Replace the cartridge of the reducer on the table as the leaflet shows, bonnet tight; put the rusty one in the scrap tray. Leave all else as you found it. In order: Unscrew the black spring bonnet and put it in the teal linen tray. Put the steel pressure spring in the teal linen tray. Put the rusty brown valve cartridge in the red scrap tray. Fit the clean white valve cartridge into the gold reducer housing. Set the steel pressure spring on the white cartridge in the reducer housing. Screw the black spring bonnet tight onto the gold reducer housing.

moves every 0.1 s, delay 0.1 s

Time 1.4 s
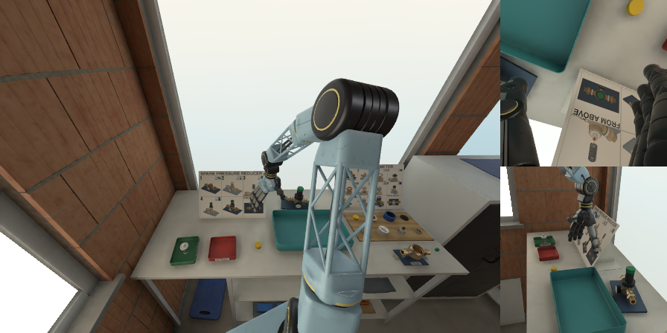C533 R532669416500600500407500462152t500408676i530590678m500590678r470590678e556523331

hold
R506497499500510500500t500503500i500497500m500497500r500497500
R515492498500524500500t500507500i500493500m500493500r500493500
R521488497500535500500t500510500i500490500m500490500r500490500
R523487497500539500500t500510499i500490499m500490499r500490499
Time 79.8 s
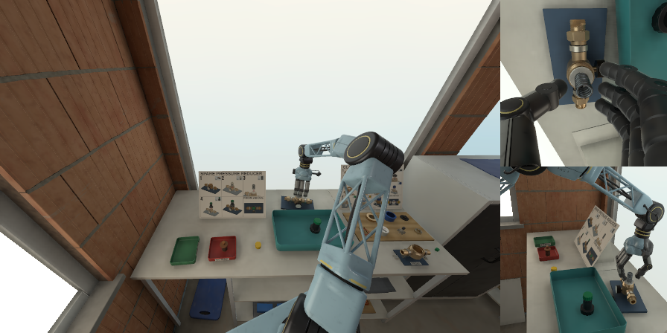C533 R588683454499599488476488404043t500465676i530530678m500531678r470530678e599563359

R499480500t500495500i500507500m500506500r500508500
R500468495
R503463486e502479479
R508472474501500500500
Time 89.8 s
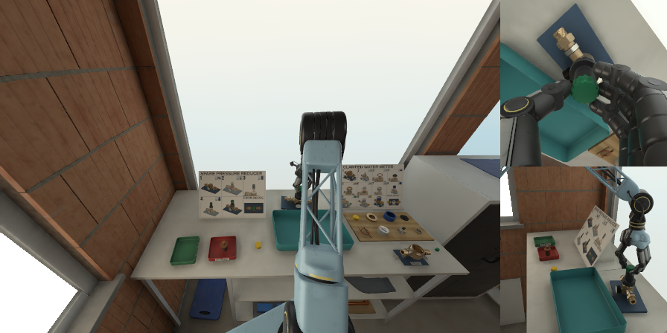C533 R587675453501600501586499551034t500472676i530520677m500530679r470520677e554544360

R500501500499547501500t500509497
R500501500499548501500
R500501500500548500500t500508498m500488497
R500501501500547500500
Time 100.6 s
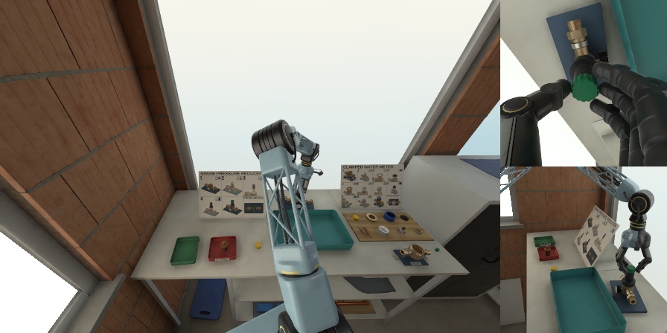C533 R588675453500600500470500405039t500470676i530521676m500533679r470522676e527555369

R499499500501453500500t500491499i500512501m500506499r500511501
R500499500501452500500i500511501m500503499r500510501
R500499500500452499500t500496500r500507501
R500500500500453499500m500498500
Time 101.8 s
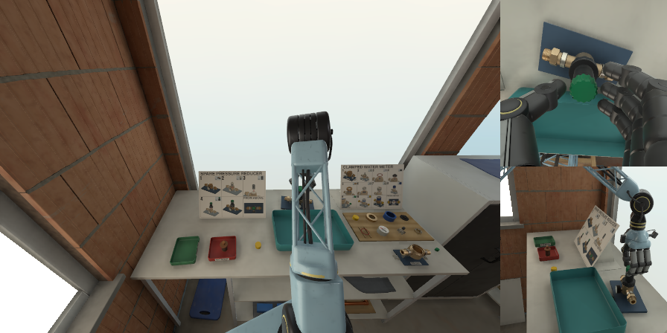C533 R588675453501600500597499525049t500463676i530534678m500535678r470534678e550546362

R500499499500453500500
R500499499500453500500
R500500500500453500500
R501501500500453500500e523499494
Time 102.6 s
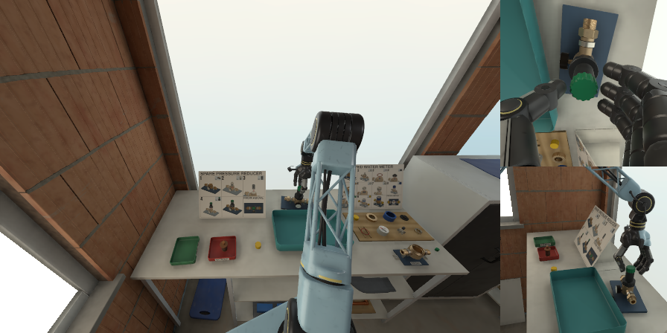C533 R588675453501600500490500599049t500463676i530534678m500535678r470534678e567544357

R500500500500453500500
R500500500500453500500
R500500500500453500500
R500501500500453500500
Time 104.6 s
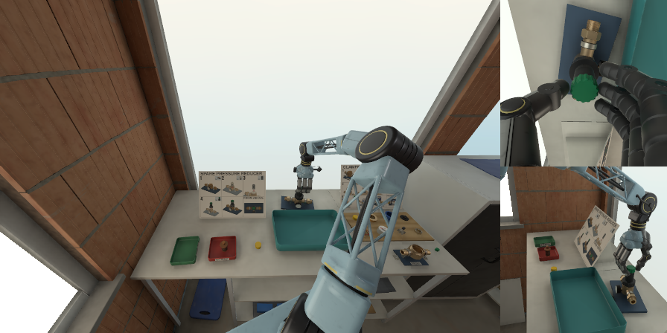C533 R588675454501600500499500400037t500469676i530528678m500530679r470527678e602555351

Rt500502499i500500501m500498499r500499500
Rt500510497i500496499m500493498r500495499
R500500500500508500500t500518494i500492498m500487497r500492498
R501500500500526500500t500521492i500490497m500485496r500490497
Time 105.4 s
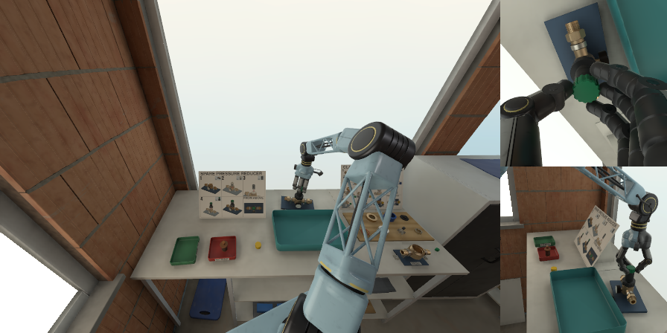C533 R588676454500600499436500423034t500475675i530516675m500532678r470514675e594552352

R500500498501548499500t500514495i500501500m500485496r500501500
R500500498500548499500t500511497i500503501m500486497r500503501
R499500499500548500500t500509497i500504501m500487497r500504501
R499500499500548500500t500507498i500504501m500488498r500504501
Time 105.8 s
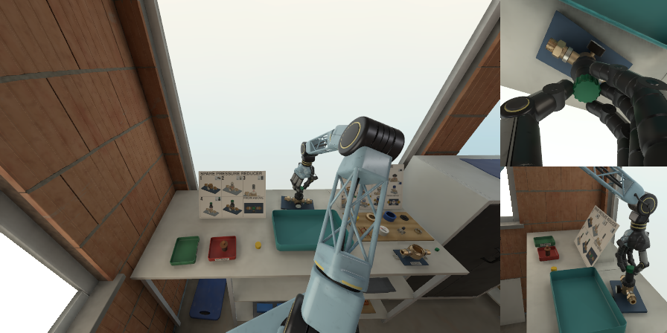C533 R589676454500600500401500484034t500474675i530518676m500532678r470516676e586548354

R499500499500548499500m500486497
R499500499500548499500
R499501499500548500500t500510497i500499500m500486497r500500501e483496503
R499501500500547500500m500486497r500499500
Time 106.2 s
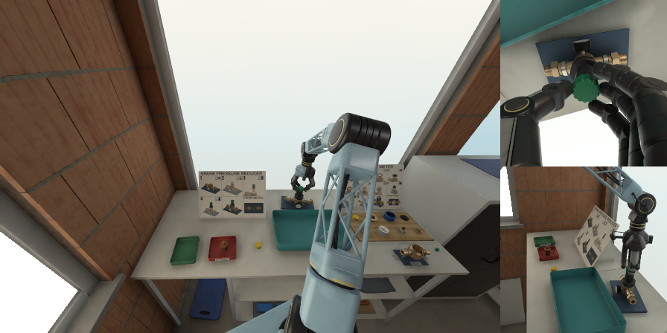C533 R588676453500600500415500552034t500473675i530520676m500531678r470519676e578546355

R499500500500547500500t500511497
R499501500500548500500
R499501500500548500500t500510497
R499501501500547500500t500509497i500501500m500487497r500501500
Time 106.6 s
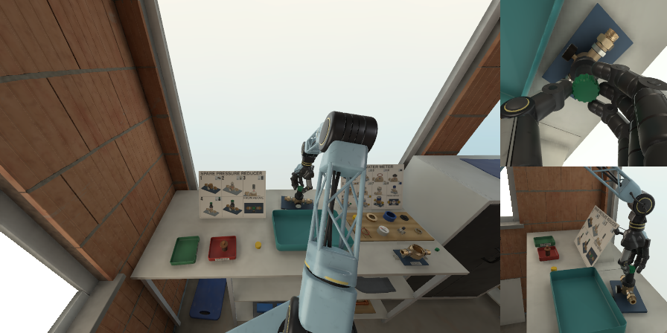C533 R588676453500600500469500595034t500473676i530519676m500531679r470518676e569544356

R499501501499547500500
R499501501499548500500m500488497
R499501501500548500500
R499501501500547500500t500511497m500488497
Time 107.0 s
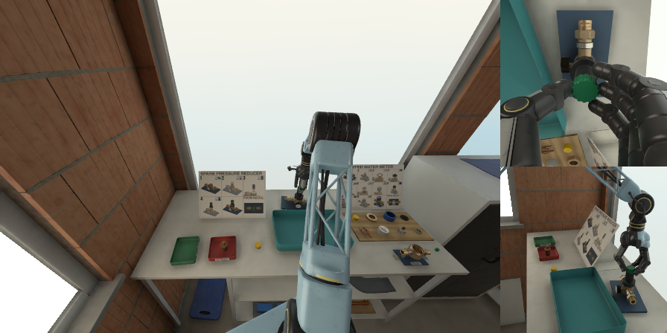C533 R588676453500600500539500592035t500473676i530520676m500530679r470519676e561544358

R500501501500547500500i500499500m500487497r500499500
R500501501499548500500
R500501501499548500500
R500501501500547500500
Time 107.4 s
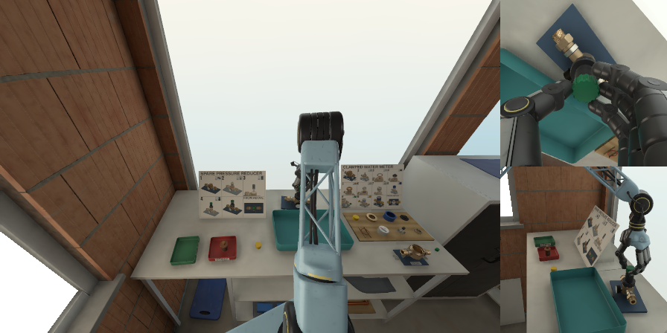C533 R587676453500600500589500545034t500473676i530519676m500531679r470518676e553545361

R500501501500547500500
R500501501500547500500t500509497i500501500m500488497r500501500
R501501501499548500500m500489498
R501501501499548500500
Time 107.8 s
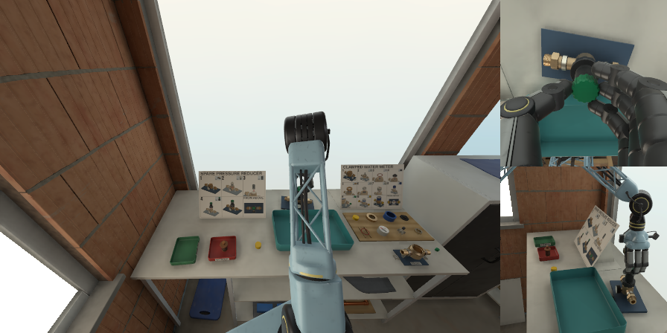C533 R587676454500600500597500476035t500473676i530519676m500530679r470519676e545547363

R501501501500547500500i500501501
R501501501500547500500m500488497
R501501501500548501500
R501501501500548501500
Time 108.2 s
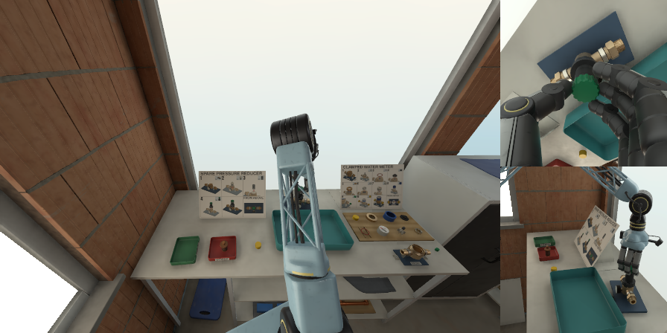C533 R588676454500600500551500414035t500473676i530520677m500531679r470519676e537551366

R501501500500547500500
R501501500500547500500
R501501500500547500500
R501501500500547501500
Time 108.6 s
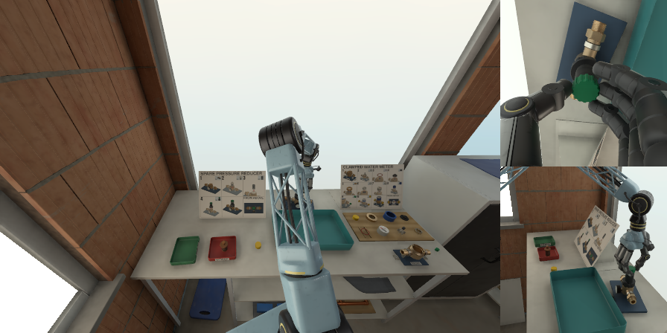C533 R588676454501600500491500400035t500473676i530520677m500531679r470519676e529555368

R501501500500545501500t500507498m500490498
R501501500500530500500t500503499m500496499
R500500499500512500500t500499500m500499500
Ri500501500m500501500r500501500
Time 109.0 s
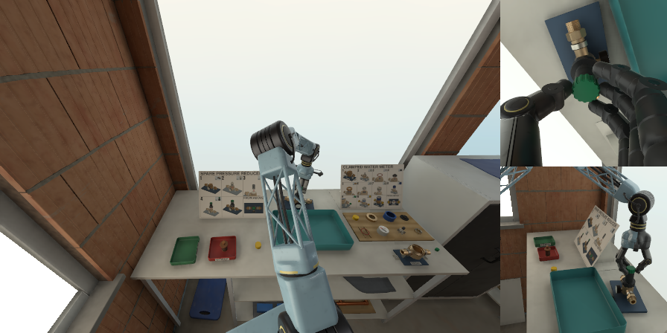C533 R589676454500600500449500414037t500472676i530520677m500532679r470519676e524558370

R499499499500497500500t500499500i500502500r500502500
R499499499500482499500t500499500m500501500
R499500499500465499500t500497500i500503500m500502500r500503500
R500500499500455500500t500494500i500509501m500505500r500509501
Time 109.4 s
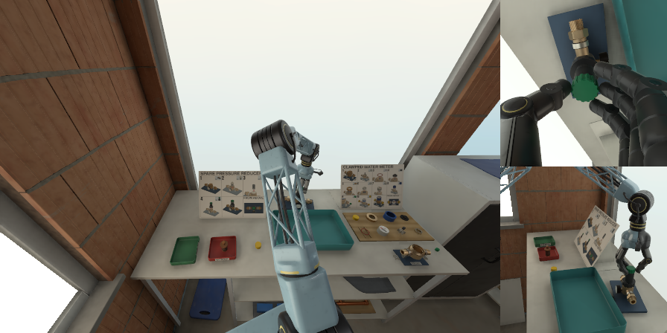C533 R588676453501600500473500404040t500470676i530523677m500533679r470521676e527556369

R500499500500453500500t500491500i500511501m500505500r500512502
R500499500500452500500t500494500
R499499500500452500500t500497500i500505500m500500499r500506501
R500499500501452500500i500503500m500498499r500503500
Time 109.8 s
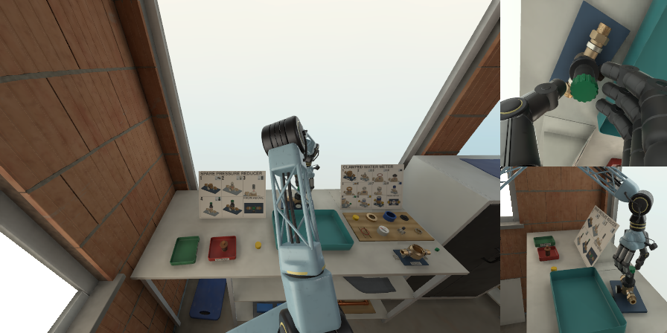C533 R588676453500600500543499409051t500463676i530533678m500537679r470532678e535551366

R500500500501452500500m500497499r500502500
R500500500500452500500m500498500
R500500500500452500500e522492493
R500500499500452500500
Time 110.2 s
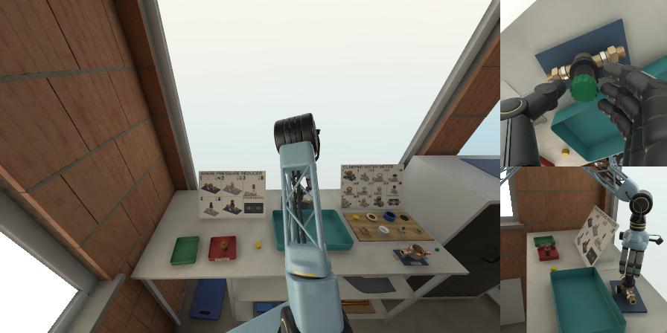C533 R588676453500600500592499460049t500463676i530534678m500535678r470534678e543548364

R500499499501453500500
R499499499501453500500
R500500499500452500500
R501500499500452500500
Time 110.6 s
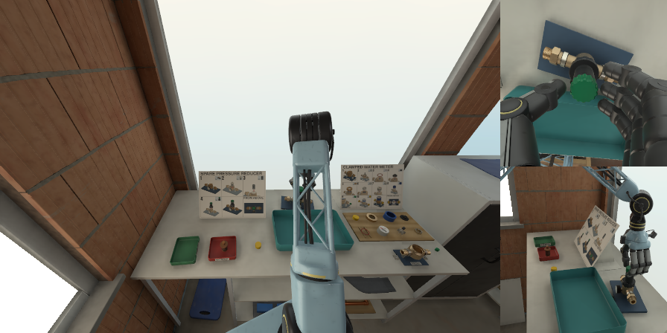C533 R588676453500600500595500530049t500463676i530534678m500535678r470534678e551546361

R500499500500452500500
R500499500500452500500
R500500500500452500500
R501501500500452500500
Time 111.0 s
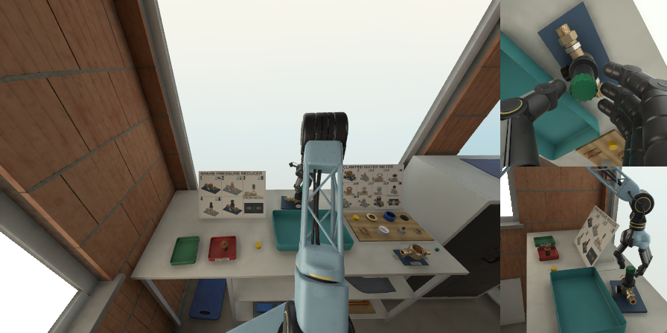C533 R588676453500600500552500585049t500463676i530534678m500535678r470534678e559545359

R500500500500452500500
R500499500500452500500
R500500500500452500500
R500500500500453500500
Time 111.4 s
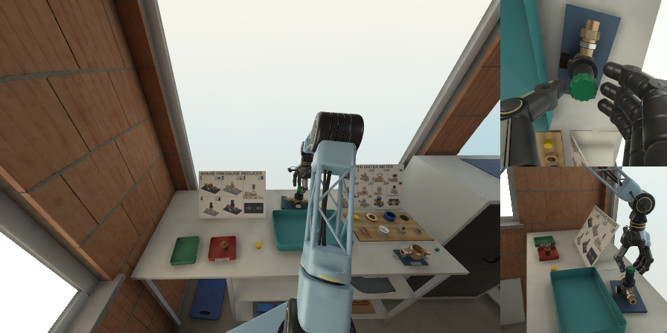C533 R588676454501600500483500599049t500463676i530534678m500535678r470534678e567545357

R500500499500453500500
R501500499500452500500e523502494
R501500500500452500500
R501500500500452500500
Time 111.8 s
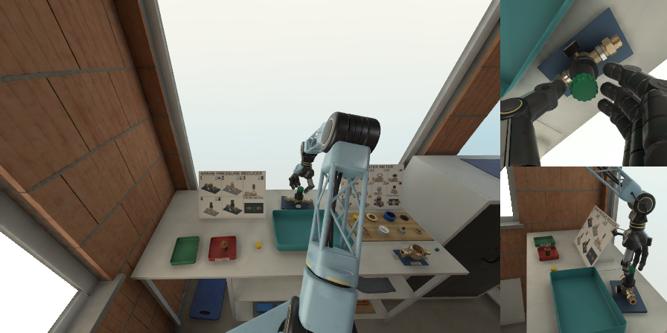C533 R588676453501600500423501563049t500463676i530534678m500535678r470534678e576546355

R499500500500452500500
R499500500500452500500
R500500500500452500500
R500500500500452500500
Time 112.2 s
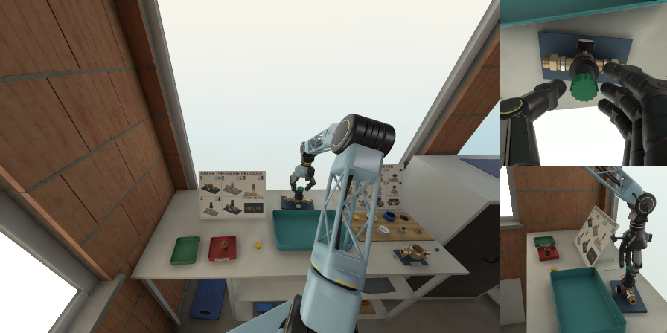C533 R588676454501600500400501497049t500463676i530534678m500535678r470534678e584547354

R500500500500452500500
R500500500500452500500
R500500500500452500500
R500500500500460500500t500503500i500497500m500497500r500497500
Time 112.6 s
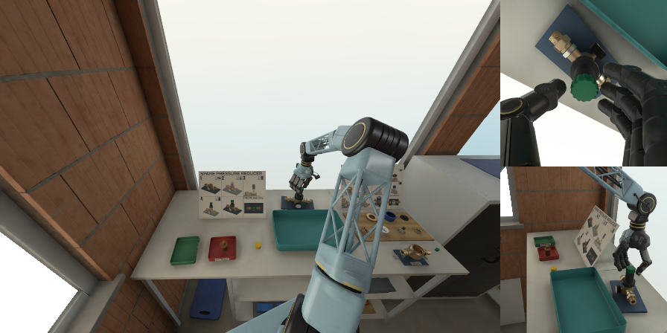C533 R588676454501600500427501432049t500463676i530534678m500535678r470534678e592550352

R500501501500478500500t500506500i500494500m500494500r500494500
R500501501t500510500i500491500m500495500r500495500
Rt500505500i500495500m500495500r500495500
Rt500505500i500495500m500501500r500495500
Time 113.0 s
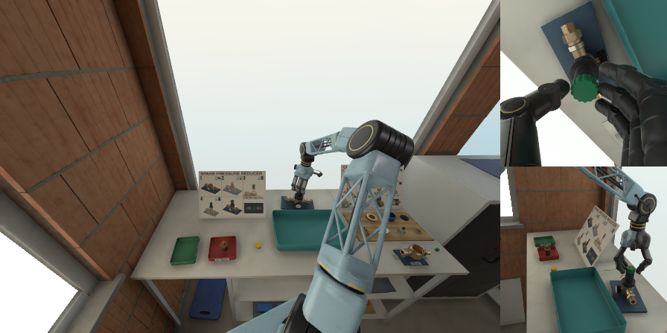C533 R588676454501600500442501419037t500470676i530527678m500531678r470529678e594551352

Ri500499500m500498500r500499500
Rt500511497i500495499m500494499r500496499
R500500500500508500500t500518493i500492497m500488497r500493497
R501501500500526500500t500521492i500490497m500486496r500491497
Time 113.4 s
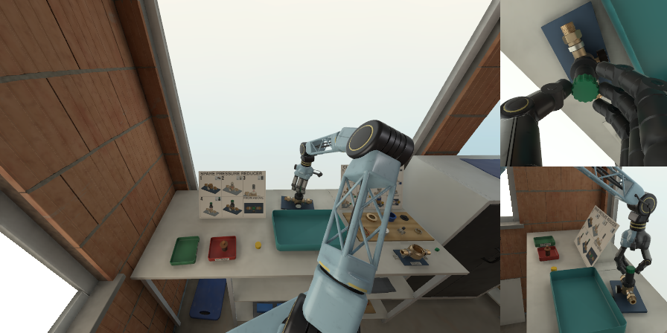C533 R588676454501600500438501421034t500473675i530522677m500531678r470524677e594551352

R501501499500541500500t500518493i500494498
R500500499500547500500t500518494i500496499m500484496r500496499
R500500499500548500500t500515495r500498500e484494502
R499500499500549500500t500513496i500500501m500485497r500500501
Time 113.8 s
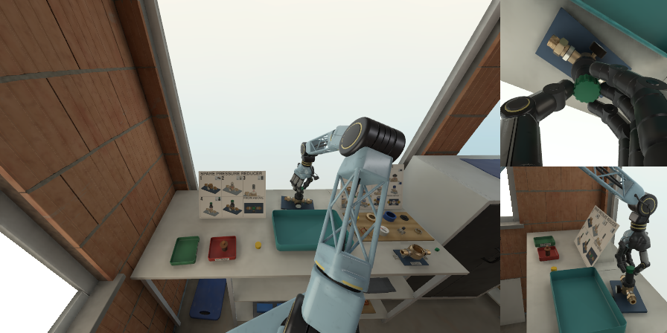C533 R589676454500600500403500474033t500475675i530516675m500532678r470517675e587549354

R499500499500549500500t500511496i500501501m500487497r500501501
R499500499500548499500t500509497i500503501m500488498r500502501
R498500499500548499500t500508498m500489498r500503501
R498501500500548500500t500506498i500503501m500490498r500503501
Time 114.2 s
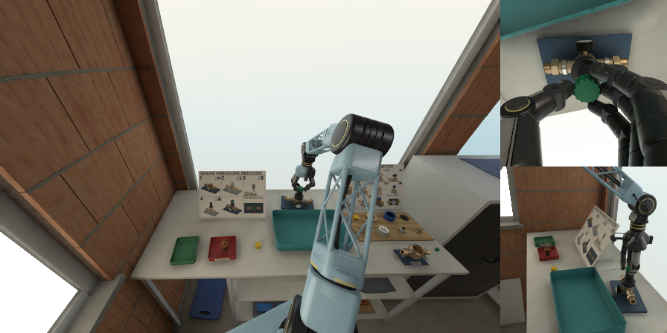C533 R589676453500600500410500544034t500475675i530518676m500532678r470519676e579546355

R499501500500549500500m500488498r500503501
R499501500500549500500t500506498i500502501m500489498
R499501501500548499500
R499501501500548499500t500508498
